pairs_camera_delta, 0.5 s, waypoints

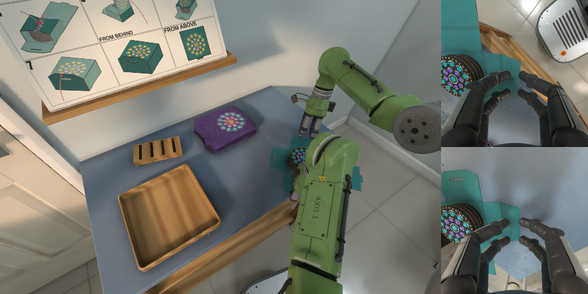R 324 -53 767, -5 78 62, 33 -57 75, 15, tips 18 -15 146, 18 15 146, -18 16 146, -18 -15 146. L 241 130 621, 9 45 89, -32 86 -41, 12, tips 19 14 146, 18 -14 147, -18 -14 147, -18 14 146. Base. Camera 1399, -2 -63 -77

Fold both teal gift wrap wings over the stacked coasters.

R: position x=-1 y=+12 z=+11 rotation rx=+0.0 ry=+0.0 rz=+0.0 grip=+1 index index_x=+0 index_y=+0 index_z=+0 middle middle_x=+0 middle_y=+0 middle_z=+0 ring ring_x=+0 ring_y=+0 ring_z=+0 | L: position x=+1 y=+8 z=+13 rotation rx=+0.1 ry=+0.0 rz=+0.0 grip=+1 thumb thumb_x=+0 thumb_y=+1 thumb_z=+1 index index_x=+0 index_y=+0 index_z=+0 middle middle_x=+0 middle_y=+0 middle_z=+0 ring ring_x=+0 ring_y=+0 ring_z=+0 | base forward=+0 left=+0 turn_left=+0.0
